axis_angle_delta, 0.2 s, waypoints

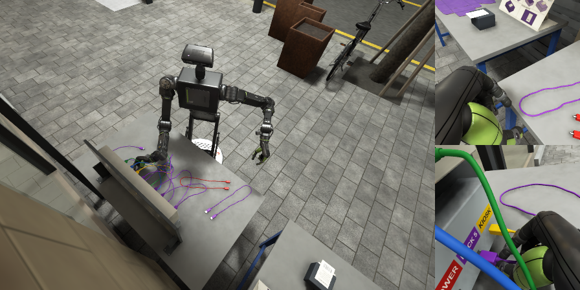R 561 -322 53, 66 -36 -65, -49 -87 -1, 0, tips 16 39 123, 18 55 125, 6 44 70, -10 41 62, -21 40 56. L 398 460 179, 40 -44 -80, -74 -67 0, 18, tips 15 -24 124, 15 -70 125, 7 -43 74, -10 -41 66, -21 -39 59. Base. Camera 1108 235 1310, -57 -3 -82, -17 98 8

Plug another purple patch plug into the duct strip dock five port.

right position: 0.7 -0.2 0.1; rotation: -0.18 -0.82 0.55 0.1; gripper: 0.0; thumb: 0.1 1.9 -0.8; index: 0.2 -2.0 -1.0; middle: 0.0 0.0 -0.3; ring: 0.0 0.0 -0.3; little: 0.0 0.0 -0.2
left position: -0.1 0.0 0.0; gripper: 1.8; thumb: 0.0 0.0 0.0; index: 0.0 0.0 0.0; middle: 0.0 0.0 0.0; ring: 0.0 0.0 0.0; little: -0.1 0.0 0.0
base: 0.0 0.0 0.0
